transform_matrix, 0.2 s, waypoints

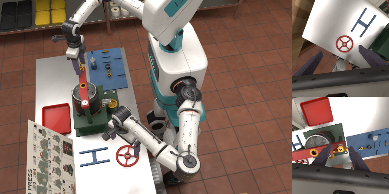R 486 -141 277, 0 0 -100, -37 -93 0, 63. L 339 300 205, 0 0 -100, 62 -79 0, 128. Base. Camera 388 879 1409, -13 -56 -82, -98 22 1
right matrix: 0.929 -0.369 -0.001 0.486 -0.369 -0.929 0.002 -0.141 -0.002 -0.001 -1.000 0.277; gripper: 0.063
left matrix: 0.788 0.615 -0.003 0.339 0.615 -0.788 0.001 0.300 -0.001 -0.003 -1.000 0.205; gripper: 0.128
base: 0.000 0.000 0.000

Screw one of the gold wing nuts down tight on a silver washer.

right matrix: 0.997 0.075 -0.002 0.486 0.075 -0.997 0.001 -0.141 -0.002 -0.001 -1.000 0.277
left matrix: 0.788 0.615 -0.002 0.340 0.615 -0.788 -0.001 0.300 -0.002 -0.001 -1.000 0.205
